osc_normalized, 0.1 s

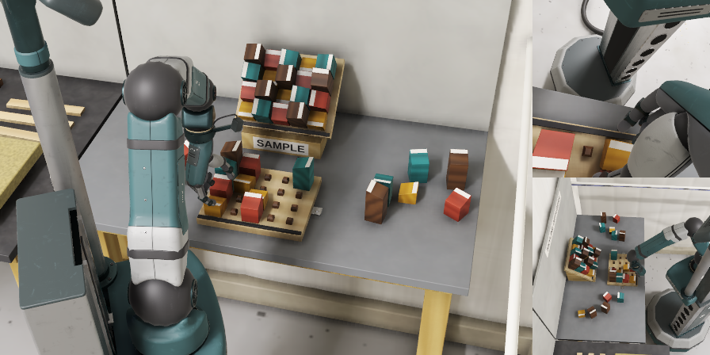R 228 373 100, 46 14 -88, -72 -51 -47, 36, tips 15 12 124, 15 82 125, 6 44 74. Base. Camera 52 -913 1270, 16 73 -66, 97 -25 -4

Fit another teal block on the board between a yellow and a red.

[-0.051, 0.077, -0.003, 0.149, -0.049, -0.175, 0.25, 0.000, 0.000, 0.000, 0.000, 0.000, 0.000, 0.000, 0.000, 0.000, 0.000, 0.000, 0.000]
